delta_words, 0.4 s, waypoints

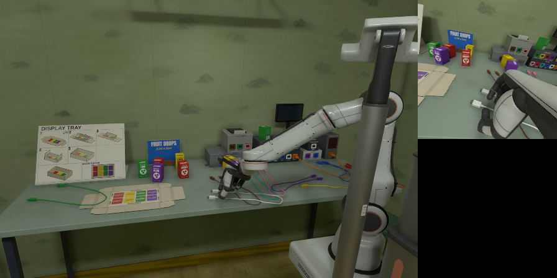R 56 538 1011, -41 91 8, 7 -5 100, 14, tips 24 42 154, 24 92 157, 9 62 105, -14 57 94, -30 56 84. Base. Camera 1391, 0 27 96, 100 -1 0

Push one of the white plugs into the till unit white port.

R left 18 down 21 away 12 tipaway 0 close 1t500500500i500500500m500500500r500500500l500500500 B500500500
